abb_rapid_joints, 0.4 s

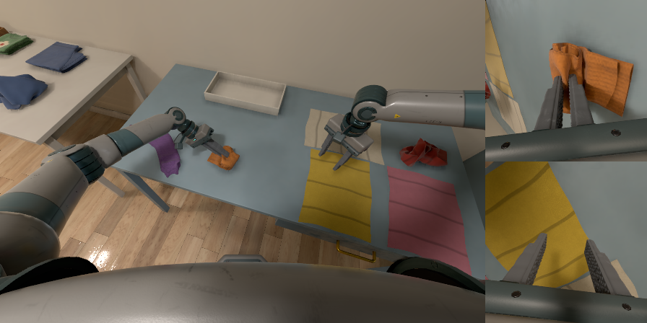R joints 86 57 -108 119 -103 72 -59, 502 -313 988, 1 0 -100, 84 55 1, 60. L joints 50 30 -72 69 107 -62 6, 608 78 862, -16 -69 -70, 16 68 -71, 10. Torso joints 872. Base. Head 0 58. Camera 125 -1 1583, 53 0 -85, 0 -100 0
T_ROB_R: MoveAbsJ [85.6,57.4,-107.8,118.6,-103.4,72.1,-59.4], vmax, fine, tool0;
T_ROB_R: g_MoveTo 60.0;
T_ROB_L: MoveAbsJ [50.5,30.4,-72.1,68.9,107.0,-62.2,5.8], vmax, fine, tool0;
T_ROB_L: g_MoveTo 10.1;
Set_torso [872.2];
Set_base [0.0,0.0,0.0];
Set_head [0.0,58.0];

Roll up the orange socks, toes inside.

T_ROB_R: MoveAbsJ [85.5,57.4,-107.8,118.5,-103.4,72.1,-59.4], vmax, fine, tool0;
T_ROB_L: MoveAbsJ [54.5,31.0,-77.7,74.3,98.8,-60.5,16.5], vmax, fine, tool0;
T_ROB_L: g_MoveTo 27.1;
Set_base [-0.1,0.0,0.0];
Set_head [0.1,57.9];
